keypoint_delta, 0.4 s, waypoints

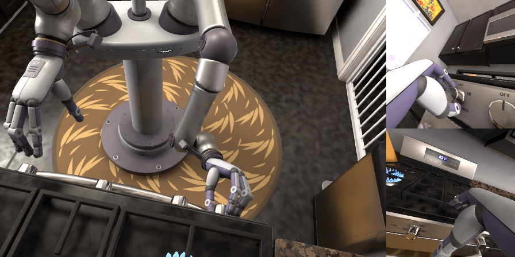R -234 520 324, 16 91 -39, -42 -30 -86, 106, tips 16 -12 136, 28 115 137, 5 116 138, -18 116 134. L 126 653 217, -17 0 -99, -71 69 12, 36, tips 16 -22 137, 25 -75 139, 5 -75 138, -14 -74 134. Camera 1497, 7 83 56, 100 -9 0

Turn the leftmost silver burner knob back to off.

R500500500 L500500499513489498487514503t503467490i498521493m500508496r500505500
